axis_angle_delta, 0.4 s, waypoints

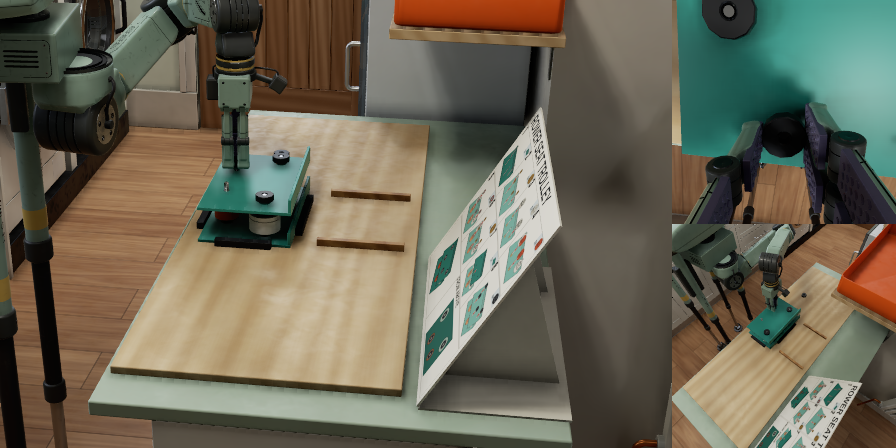R 493 -4 102, 0 0 -100, 0 -100 0, 27. Base. Camera 617 -1783 796, 2 91 -42, 100 -2 2

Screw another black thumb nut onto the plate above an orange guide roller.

position: 0.1 0.1 -0.1; rotation: 0.00 0.00 -1.00 50.2; gripper: 2.1
